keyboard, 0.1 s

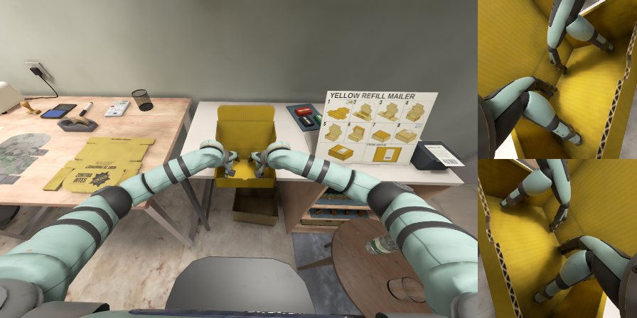R 73 556 409, 1 100 0, -46 0 89, 81, tips 13 -10 103, 18 89 104, 4 90 105. L -30 553 410, 0 100 0, -48 0 -88, 81, tips 13 11 103, 18 -89 104, 3 -89 105. Base. Head 1 47. Camera 574, 0 77 64, 100 0 0

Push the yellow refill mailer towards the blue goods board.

R> a4 w7 x1 L> a3 w8 x1
